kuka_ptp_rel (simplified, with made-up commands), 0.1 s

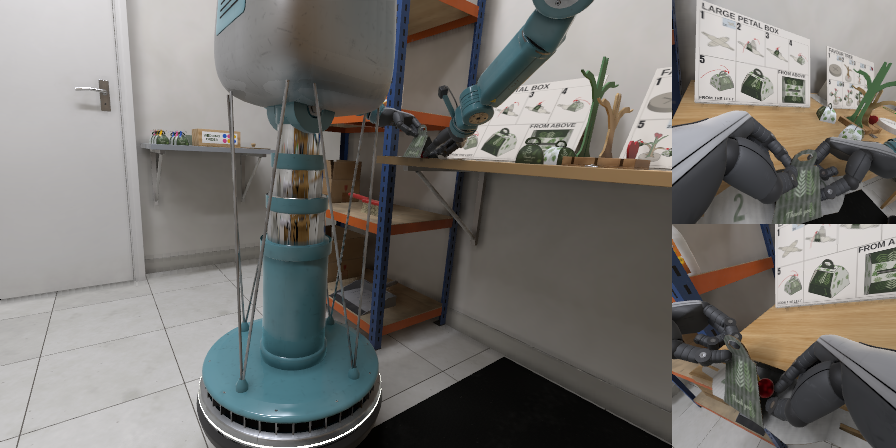R joints 53 44 -100 98 142 11 -17, 399 -45 792, -16 79 -59, 99 14 -8, 2, tips 16 32 124, 17 56 124, 6 44 73. L joints 12 32 -43 109 40 -28 52, 401 14 846, -7 -82 -57, -100 9 -1, 0, tips 17 -41 119, 18 -55 121, 6 -44 71. Torso joints 329. Base. Camera -378 -714 785, 56 80 -21, 83 -56 5

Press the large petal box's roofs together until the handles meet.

R: PTP_REL {A1 0.16, A2 0.18, A3 -0.05, A4 0.42, A5 0.16, A6 0.29, A7 0.03}
R: GRIP(4.6)
L: PTP_REL {A1 0.15, A2 0.03, A3 -0.05, A4 -0.10, A5 0.28, A6 -0.04, A7 0.02}
L: SET_thumb({thumb_x -0.7, thumb_y 6.4, thumb_z 3.3})
L: SET_index({index_x -1.4, index_y -7.3, index_z 3.1})
